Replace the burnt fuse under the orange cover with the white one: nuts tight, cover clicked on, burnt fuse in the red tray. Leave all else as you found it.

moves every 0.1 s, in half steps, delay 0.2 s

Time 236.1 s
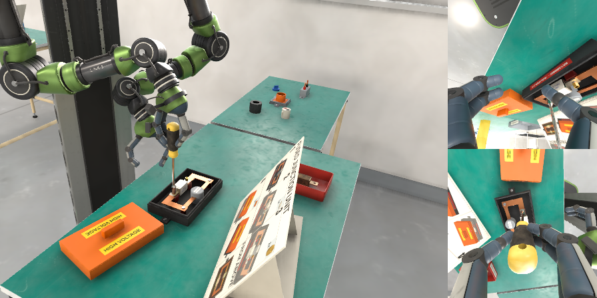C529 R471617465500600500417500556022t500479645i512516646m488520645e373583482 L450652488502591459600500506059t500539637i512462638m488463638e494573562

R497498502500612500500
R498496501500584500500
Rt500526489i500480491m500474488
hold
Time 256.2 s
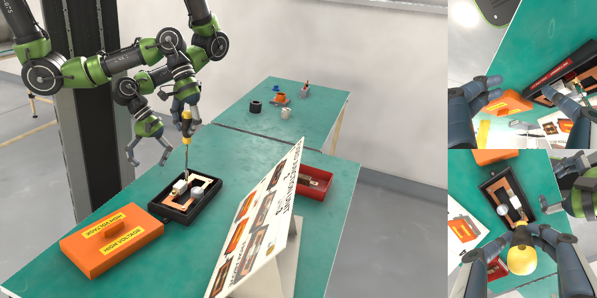C529 R479615483500600504444497583022t500478645i512515646m488519645e385581485 L450652488502591459600500506059t500539637i512462638m488463638e494573562

R497504500498562501500
hold
hold
hold
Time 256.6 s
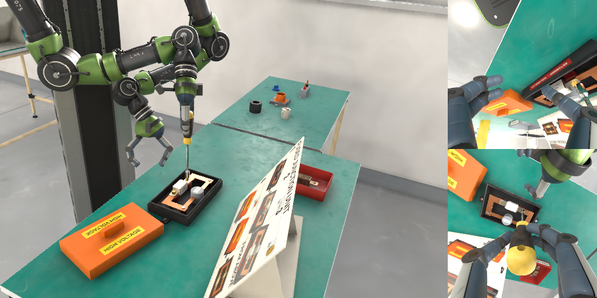C529 R480615483502600502499498600022t500478645i512515646m488519645e394578487 L450652488502591459600500506059t500539637i512462638m488463638e494573562

hold
R498496501497502502500
R498488501494494502500
R498488501494452502500
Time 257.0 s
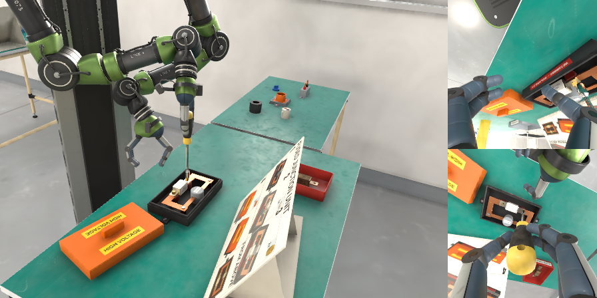C529 R479615483502600502500498600022t500478645i512515646m488519645e395578487 L450652488502591459600500506059t500539637i512462638m488463638e494573562

R497490500496404501500
R495494496497366500500
R496496495499352498500
R499496496500346497500
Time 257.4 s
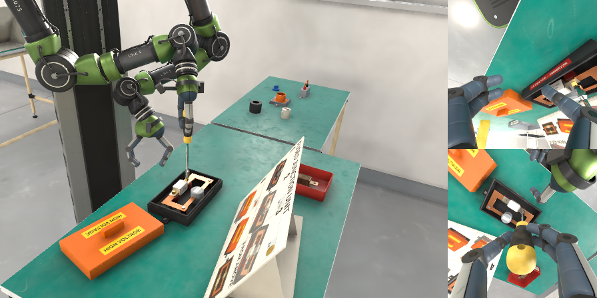C529 R480614483499600500469500595022t500478645i512515646m488519645e393579488 L450652488502591459600500506059t500539637i512462638m488463638e494573562

R502498496500354497500
R505506496499394496500
R503512498501450494500
R498514501500526497500
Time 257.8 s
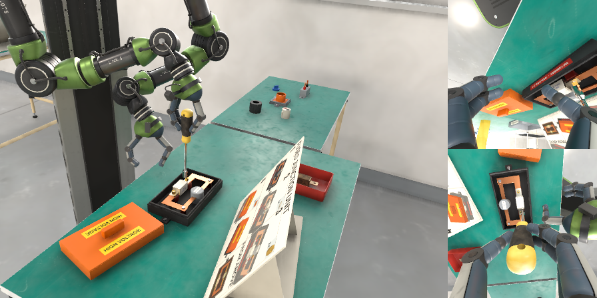C529 R479614482499600500408499540022t500478645i512515646m488519645e382581485 L450652488502591459600500506059t500539637i512462638m488463638e494573562

R495508504502590499500
R494506505500632500500
R495506504499652498500
R498506504497658500500
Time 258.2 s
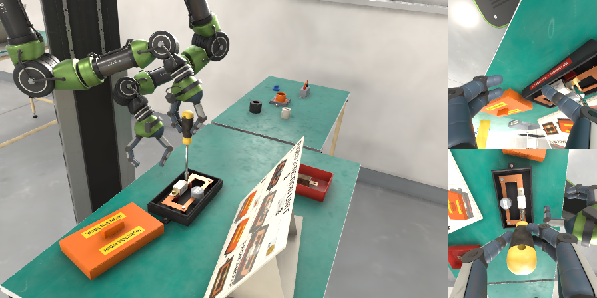C529 R480615482500600500415500552022t500478645i512515646m488519645e381582484 L450652488502591459600500506059t500539637i512462638m488463638e494573562

R498504504497652500500
R498496501497610500500
R497488500498554501500
R498488497498476501500
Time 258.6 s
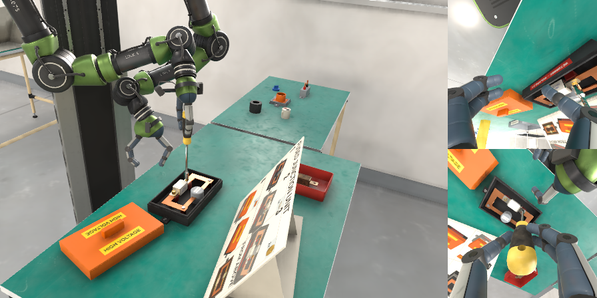C529 R479615483501600500483500599022t500478645i512515646m488519645e391579487 L450652488502591459600500506059t500539637i512462638m488463638e494573562

R498488497500412500500
R495494496500370500500
R496496498500352500500
R500496497499346498500
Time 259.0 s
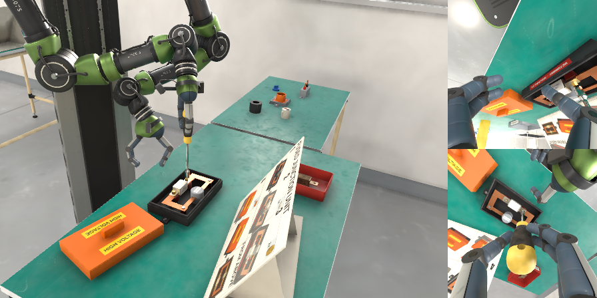C529 R480614483500600500469500595022t500478645i512515646m488519645e392579488 L450652488502591459600500506059t500539637i512462638m488463638e494573562

R503498498500352497500
R505506496499394496500
R503512498501450494500
R498514501500528497500
